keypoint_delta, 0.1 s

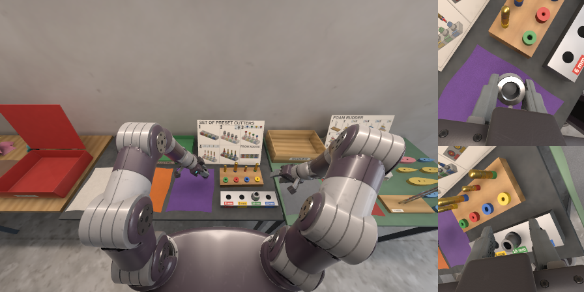R 296 663 378, -34 88 34, 86 44 -28, 50. L -77 679 426, 43 88 18, 37 0 -93, 35. Base. Head 0 48. Camera 834, 0 74 67, 100 0 0

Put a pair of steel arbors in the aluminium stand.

R509498510501496510490501490 L517500492497500507506500489 B500500500
